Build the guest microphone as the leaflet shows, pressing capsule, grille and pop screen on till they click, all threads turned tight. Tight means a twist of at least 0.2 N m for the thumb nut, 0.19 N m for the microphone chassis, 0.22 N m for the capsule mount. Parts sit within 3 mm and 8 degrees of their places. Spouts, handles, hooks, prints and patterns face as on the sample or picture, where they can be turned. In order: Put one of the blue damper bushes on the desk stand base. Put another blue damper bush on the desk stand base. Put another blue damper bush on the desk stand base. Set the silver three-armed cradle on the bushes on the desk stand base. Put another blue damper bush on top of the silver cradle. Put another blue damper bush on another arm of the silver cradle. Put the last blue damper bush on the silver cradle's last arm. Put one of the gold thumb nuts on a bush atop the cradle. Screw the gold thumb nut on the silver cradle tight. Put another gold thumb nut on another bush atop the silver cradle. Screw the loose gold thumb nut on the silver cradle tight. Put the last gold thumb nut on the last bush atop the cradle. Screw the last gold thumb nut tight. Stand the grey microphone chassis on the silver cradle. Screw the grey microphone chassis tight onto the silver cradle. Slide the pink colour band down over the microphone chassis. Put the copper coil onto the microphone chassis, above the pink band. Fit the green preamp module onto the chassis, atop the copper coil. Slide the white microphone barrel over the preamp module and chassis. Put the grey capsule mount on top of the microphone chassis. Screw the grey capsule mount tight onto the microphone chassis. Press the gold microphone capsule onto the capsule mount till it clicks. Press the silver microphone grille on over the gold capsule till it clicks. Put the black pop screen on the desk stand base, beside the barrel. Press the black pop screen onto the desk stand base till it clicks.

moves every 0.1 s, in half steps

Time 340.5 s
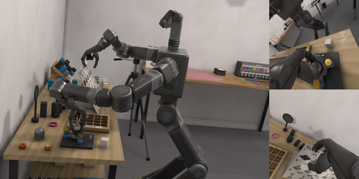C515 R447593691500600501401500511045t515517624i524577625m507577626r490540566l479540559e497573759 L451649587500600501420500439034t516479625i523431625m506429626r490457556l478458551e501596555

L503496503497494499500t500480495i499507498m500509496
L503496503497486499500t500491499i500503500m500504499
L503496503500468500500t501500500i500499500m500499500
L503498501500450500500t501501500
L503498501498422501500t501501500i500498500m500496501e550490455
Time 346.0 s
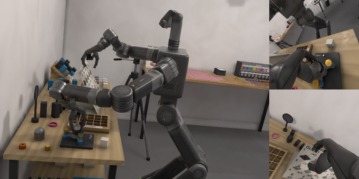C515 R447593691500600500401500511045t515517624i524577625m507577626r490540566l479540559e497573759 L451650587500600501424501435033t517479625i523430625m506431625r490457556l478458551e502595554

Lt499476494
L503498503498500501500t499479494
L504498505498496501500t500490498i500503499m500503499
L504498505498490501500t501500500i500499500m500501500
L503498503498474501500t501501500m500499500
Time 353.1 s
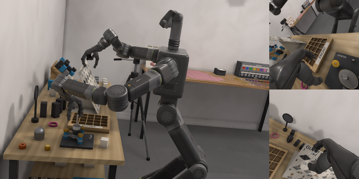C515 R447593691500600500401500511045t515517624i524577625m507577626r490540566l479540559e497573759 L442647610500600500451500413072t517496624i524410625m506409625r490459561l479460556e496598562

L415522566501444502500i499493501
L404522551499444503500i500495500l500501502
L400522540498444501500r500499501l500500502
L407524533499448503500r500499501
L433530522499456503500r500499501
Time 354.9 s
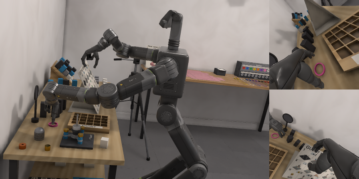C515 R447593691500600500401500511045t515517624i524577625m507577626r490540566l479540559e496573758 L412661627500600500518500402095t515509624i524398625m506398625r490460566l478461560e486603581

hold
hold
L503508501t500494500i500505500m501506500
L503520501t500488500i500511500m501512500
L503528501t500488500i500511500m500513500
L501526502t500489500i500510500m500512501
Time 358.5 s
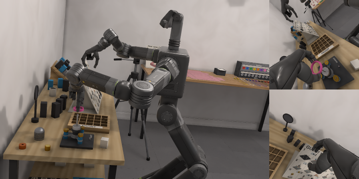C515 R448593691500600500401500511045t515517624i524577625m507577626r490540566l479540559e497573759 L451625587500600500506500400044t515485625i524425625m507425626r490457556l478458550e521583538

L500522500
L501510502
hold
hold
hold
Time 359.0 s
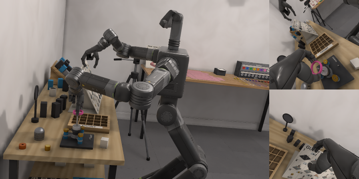C515 R447593691500600500401500511045t515517624i524577625m507577626r490540566l479540559e497573759 L450629587500600500505500400044t515485625i524425625m507425626r490457556l478458550e521584538

L501508502
L501522502
L503532501
L503534501
L503540501
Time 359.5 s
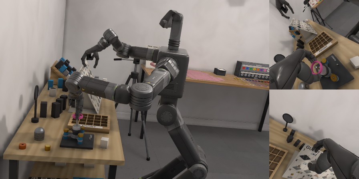C515 R447593691500600500401500511045t515517624i524577625m507577626r490540566l479540559e497573759 L450634587500600500506500400044t515485625i524425625m507425626r490457556l478458550e521586538

L503544501
L501542502
L501536502
L503528503
L503518503
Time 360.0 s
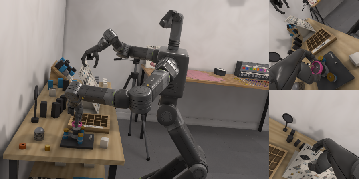C515 R447593691500600500401500511045t515517624i524577625m507577626r490540566l479540559e497573759 L450646587500600500505500400044t515485625i524425625m507425626r490457556l478458550e521589539

L503508501
hold
hold
hold
L501504502
L501510502
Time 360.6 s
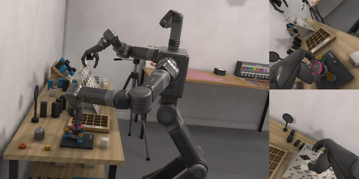C515 R447593691500600500401500511045t515517624i524577625m507577626r490540566l479540559e497573759 L450647587500600500506500400044t515485625i524425625m507425626r490457556l478458550e521590540

L503512501
L503510501
hold
hold
hold
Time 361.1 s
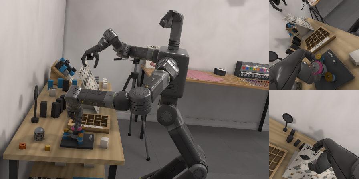C515 R447593691500600500401500511045t515517624i524577625m507577626r490540566l479540559e497573759 L450650587500600500505500400044t516485625i524425625m507425626r490457556l478458550e521591540

L501496502t501491499i499503500m500505498
L503494501t500497500i500501500m500502500
Lt500501500i500499500m500499500
L501492502500498500500t500501500i500499500m500499500e501492497
L492480497500486500500t500502500i500498500m500498500e504486494
L478466490500470500500t500502500i500498500m500498500e507480491
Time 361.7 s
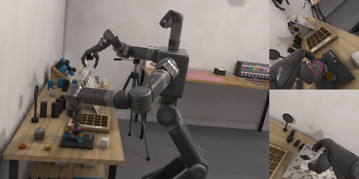C515 R447593691500600500401500511045t515517624i524577625m507577626r490540566l479540559e497574759 L449647586500600500512500401050t516487625i524422626m507423626r490457556l478458550e521589539

L452460473500450500500t500505500i500494500m500493500r500501501l500501501
L427460457500436500500t500509500i500489500m500488500r500501502l501503503
L409466449500428500500t499511500i500487500m500487500r500502506l500501504
L404474447498428501500t499507500r500501504l500501503
L401480446498428501500r500501506l501501505
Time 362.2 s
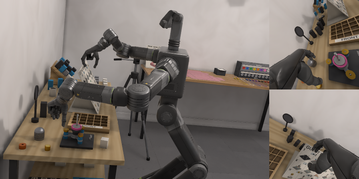C515 R447593691500600501401500511045t515517624i524577625m507577626r490540566l479540559e496574758 L428639574501600500565500424075t515499625i524408626m507408626r490459561l478460555e518588540

L400482444499428503500r500501505l501501504
L400486444499426503500r500501503l501500504
L400492444498426501500r500500502
L401508446498426501500l500500501
L407526450498426501500
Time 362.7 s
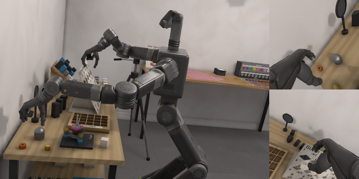C515 R447593691500600501401500511045t515517624i524577625m507577626r490540566l479540559e497574759 L402639559501600501598499479076t515499625i524408625m507408626r490460566l479461559e505590549

L435558464498426501500
L464584482496430502500e468522542
L490582496496442502500
L498564501497458503500
L503544501498476501500
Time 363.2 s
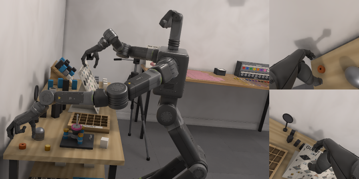C515 R447593691500600500401500511045t515517624i524577625m507577626r490540566l479540559e497573759 L395657555500600500596500529076t515499625i524408625m507408626r490460566l479461559e497595559

L503526503
L503510503
hold
hold
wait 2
L503510501t500496500i500505500m500505500
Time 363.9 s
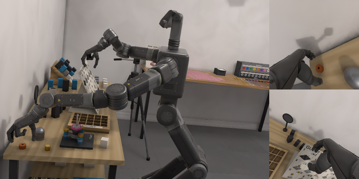C515 R447593691500600500401500511045t515517624i524577625m507577626r490540566l479540559e497573759 L395659555500600500595500531076t515499625i524408625m507408626r490460566l479461559e496596561

L501522502t500490500i500511500m500511500
L502528504t500490500i500512500m500512500
L501524502t500490500i500512500m500512500
L503518501t500491500i500512500m500513500
L503512501t500491500i500512500m500513500
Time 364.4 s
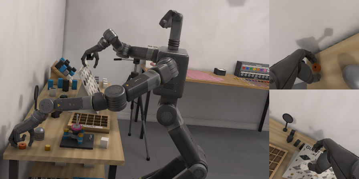C515 R447593691500600500401500511045t515517624i524577625m507577626r490540566l479540559e497573759 L395666555500600500595500531045t515485625i524425626m507425626r490460566l479461559e495599564

Lt500490500i499513500m500512500
Lt500489500i499506500m500506500
Lt500489500i500505500m500504500
Lt501498499i500502499m500503498
Lt501495498i499505498m499506497r500500497l500499498
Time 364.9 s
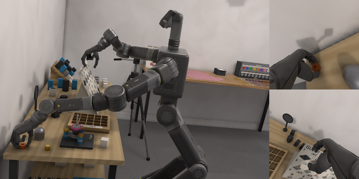C515 R447593691500600500401500511045t515517624i524577625m507577626r490540566l479540559e497573759 L395667555500600500595500531026t515477625i524436626m507436626r490460566l479461559e495599564

Lt501490496i499507497m499507496l501500497
Li499505499m500505498r500500497l501499497
L503496503t501486497i499507499m500507499r500500497l501499498
Lr500500497l500500498
Lm500507498r500500497l500500498
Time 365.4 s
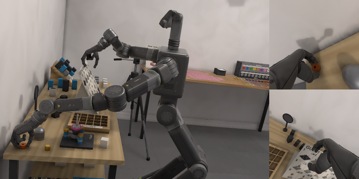C515 R447593691500600500401500511045t515517624i524577625m507577626r490540566l479540559e497573759 L395667555500600500595500531024t515476624i523437626m506437626r490460561l479460555e495599564

Lt500487497r500500497l500500498
hold
L503492501r500499498l500499498
L510476502
L520454502500502500500
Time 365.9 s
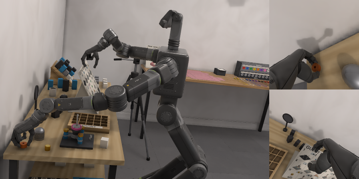C515 R447593691500600500401500511045t515517624i524577625m507577626r490540566l479540559e497573759 L396664556500600500595500530024t515476624i523437626m507437626r491459558l479459552e496599563

L546436502500504500500r499499498l500499499
L574428506500504500500
L595430508500504500500
L604436510500506500500e588450421
L605440518502506499500e580440433
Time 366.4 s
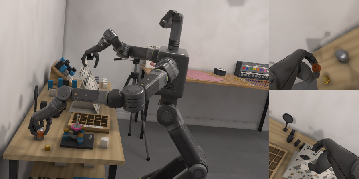C515 R447593691500600500401500511045t515517624i524577625m507577626r490540566l479540559e497573759 L416648557499600499596501526024t515476624i523437626m507437626r490458556l478458551e514590543

L602440531502506499500e571440448
L595438545501506497500
L587440557501506497500
L579440569
L572442578502504499500
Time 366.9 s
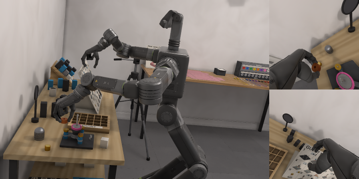C515 R447593691500600500401500511045t515517624i524577625m507577626r490540566l479540559e497574759 L437635568500600499597501523024t515476624i523437626m507437626r490458556l478458551e529577534

L565444583502506499500
L558450582501506497500
L545470566499504498500
L529492542500504500500
L514508522
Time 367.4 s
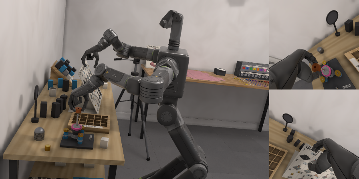C515 R447593691500600500401500511045t515517624i524577625m507577626r490540566l479540559e497574759 L450626586499600499598501518024t515476624i523437626m507437626r490458556l478458551e530575533

L506512508
L501508502
hold
hold
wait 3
L502496504
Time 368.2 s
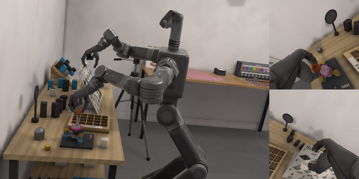C515 R447593691500600500401500511045t515517624i524577625m507577626r490540566l479540559e497574759 L450628586500600500598500518024t515476624i523437626m507437626r490458556l478458551e530576533

hold
hold
hold
L499500503t501483496i499509497m499509496r500499500
L499504503t501482496m499510496
L499510503
